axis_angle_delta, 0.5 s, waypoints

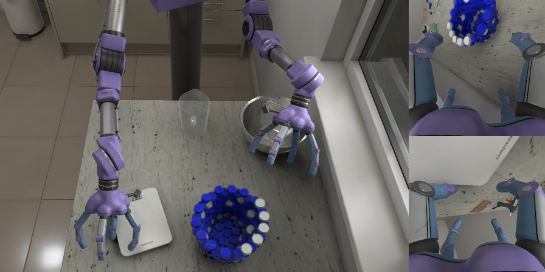R 814 -642 864, 59 -32 -74, 65 -35 67, 121, tips 0 -69 179, 71 0 179, 0 71 179, -72 0 179. L 840 -47 996, 50 -53 -68, -83 -51 -21, 193, tips 0 106 178, 105 0 179, 0 -106 178, -105 0 179. Camera 1388 -644 2071, -54 30 -79, 44 90 4

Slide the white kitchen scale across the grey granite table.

right position: -1.3 8.4 -0.2; rotation: 0.66 -0.63 -0.40 0.3; gripper: 12.7; thumb: 0.0 -0.5 0.1; index: 0.0 0.0 0.0; middle: 0.0 0.0 0.0; ring: 0.0 0.0 0.0
left position: 0.0 0.0 0.0; gripper: 19.2; thumb: 0.0 0.0 0.0; index: 0.0 0.0 0.0; middle: 0.0 -0.1 0.0; ring: 0.0 0.0 0.0
